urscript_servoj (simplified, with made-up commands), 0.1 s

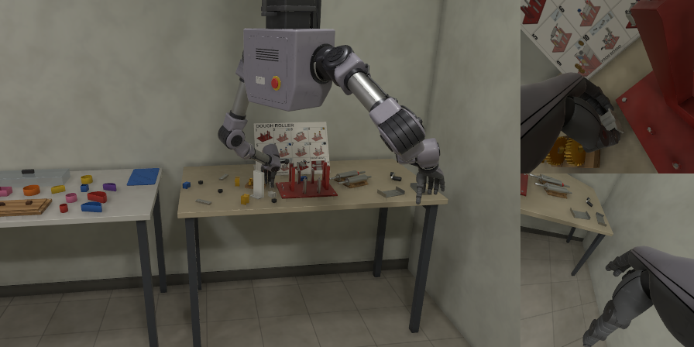R joints -45 62 126 27 -33 25, 320 -385 232, 0 0 -100, 94 34 0, 96, tips 15 -12 123, 26 105 124, 5 106 125, -16 106 122, -40 102 103. L joints -18 15 77 -27 -44 81, 304 461 20, 0 0 -100, -55 -84 0, 30, tips 15 -24 124, 22 -69 125, 5 -70 125, -12 -64 122, -32 -65 109. Torso joints 683. Base. Camera -983 -1166 822, 56 75 -34, 80 -60 0
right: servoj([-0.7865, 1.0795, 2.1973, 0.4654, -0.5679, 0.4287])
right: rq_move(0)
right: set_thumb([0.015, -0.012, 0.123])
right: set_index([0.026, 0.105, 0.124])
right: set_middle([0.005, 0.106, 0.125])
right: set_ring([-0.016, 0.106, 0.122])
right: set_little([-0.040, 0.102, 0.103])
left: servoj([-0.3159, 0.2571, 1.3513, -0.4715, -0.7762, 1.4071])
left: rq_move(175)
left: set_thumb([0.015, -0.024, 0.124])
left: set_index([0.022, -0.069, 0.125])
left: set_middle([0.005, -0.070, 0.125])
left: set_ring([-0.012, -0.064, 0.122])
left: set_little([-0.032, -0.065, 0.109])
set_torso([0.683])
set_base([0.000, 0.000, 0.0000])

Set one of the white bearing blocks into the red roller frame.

right: servoj([-0.7861, 1.0787, 2.1975, 0.4658, -0.5685, 0.4278])
left: servoj([-0.3305, 0.2645, 1.3961, -0.4518, -0.8046, 1.3914])
left: rq_move(214)
left: set_thumb([0.016, -0.034, 0.122])
left: set_index([0.022, -0.064, 0.124])
left: set_middle([0.005, -0.066, 0.124])
left: set_ring([-0.013, -0.064, 0.122])
left: set_little([-0.032, -0.064, 0.109])
